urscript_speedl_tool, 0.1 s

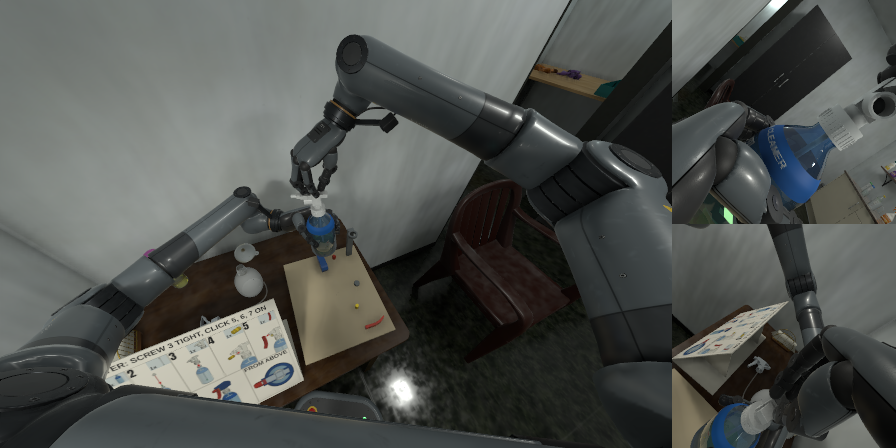R -41 313 376, -3 100 1, -86 -2 -51, 6, tips 11 35 123, 24 53 124, 6 63 124, -13 51 121. L -24 451 371, 72 2 -69, -69 0 -72, 59, tips 6 -2 124, 26 -78 124, 6 -79 125, -16 -83 121. Base. Head 6 49. Camera 804, 0 75 66, 100 0 0

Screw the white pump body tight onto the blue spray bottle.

speedl(in_tool([0.004, -0.007, -0.003, 0.07, 0.00, 1.94]), a=5) # right
rq_move(255) # right
set_thumb([0.000, 0.000, 0.000]) # right
set_index([0.000, 0.000, 0.000]) # right
set_middle([0.000, 0.000, 0.000]) # right
set_ring([0.000, 0.000, 0.000]) # right
speedl(in_tool([0.001, -0.008, -0.007, 0.56, -0.02, 0.00]), a=5) # left
rq_move(136) # left
set_thumb([0.000, 0.000, 0.000]) # left
set_index([0.000, 0.000, 0.000]) # left
set_middle([0.000, 0.000, 0.000]) # left
set_ring([0.000, 0.000, 0.000]) # left
set_base([0.000, 0.000, 0.00])
set_head([0.00, 0.00])
